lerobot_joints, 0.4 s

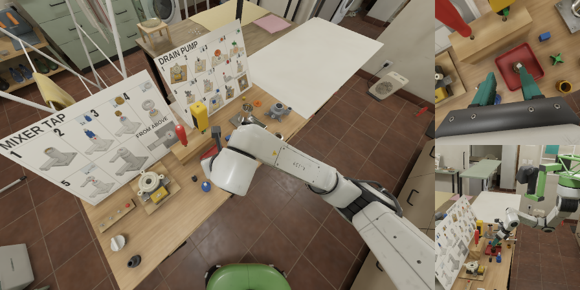R joints 45 43 -93 129 -154 95 45, 689 210 103, 46 21 -86, 41 -91 0, 46. Torso joints 552. Base. Head 0 63. Camera 505 195 573, 45 0 -89, 0 -100 0
{"j1.pos": 45.0, "j2.pos": 43.0, "j3.pos": -92.6, "j4.pos": 128.5, "j5.pos": -153.9, "j6.pos": 94.9, "j7.pos": 44.8, "grip.pos": 49, "t1.pos": 552.1, "forward.pos": 0.0, "left.pos": 0.0, "turn_left.pos": 0.0, "pan.pos": -0.1, "tilt.pos": 63.0}

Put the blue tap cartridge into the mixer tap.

{"j1.pos": 34.2, "j2.pos": 49.6, "j3.pos": -100.0, "j4.pos": 133.8, "j5.pos": -155.9, "j6.pos": 101.0, "j7.pos": 67.0, "grip.pos": 49, "t1.pos": 552.7, "forward.pos": 0.1, "left.pos": -0.2, "turn_left.pos": 0.0, "pan.pos": 0.0, "tilt.pos": 62.9}
